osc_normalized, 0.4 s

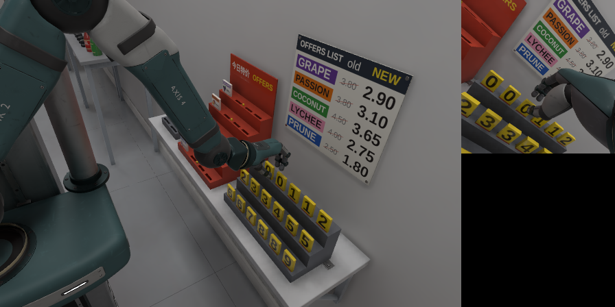R 48 598 190, 0 42 -91, 0 91 42, 21, tips 15 29 125, 24 65 125, 7 65 126. Base. Camera 501 175 688, -68 43 -60, 52 85 2

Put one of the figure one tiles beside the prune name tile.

[0.000, 0.000, 0.000, 0.000, 0.000, 0.000, 0.55, 0.000, 0.000, 0.000, 0.000, 0.000, 0.000, 0.000, 0.000, 0.000, 0.512, 0.000, 0.000]
